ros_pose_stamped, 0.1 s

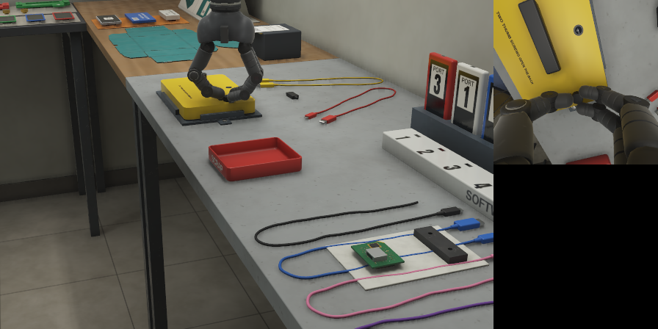R 530 -580 889, -1 0 -100, 40 -91 0, 6, tips 0 -15 158, 15 14 161, -15 12 161. Base. Camera -636 -1196 1278, 83 41 -37, 44 -90 -1
pose: {position: {x: 0.5304, y: -0.5802, z: 0.8890}, orientation: {x: -0.978, y: -0.207, z: 0.003, w: 0.001}}
gripper: {position: 0.0059}
thumb: {thumb_x: 0.0000, thumb_y: -0.0154, thumb_z: 0.1585}
index: {index_x: 0.0152, index_y: 0.0141, index_z: 0.1610}
middle: {middle_x: -0.0152, middle_y: 0.0119, middle_z: 0.1607}
base: {forward: 0.0000, left: 0.0000, turn_left: 0.000}

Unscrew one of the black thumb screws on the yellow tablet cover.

pose: {position: {x: 0.5308, y: -0.5806, z: 0.8901}, orientation: {x: -0.994, y: -0.108, z: 0.003, w: 0.002}}
gripper: {position: 0.0072}
thumb: {thumb_x: 0.0000, thumb_y: -0.0169, thumb_z: 0.1584}
index: {index_x: 0.0152, index_y: 0.0156, index_z: 0.1610}
middle: {middle_x: -0.0152, middle_y: 0.0134, middle_z: 0.1607}
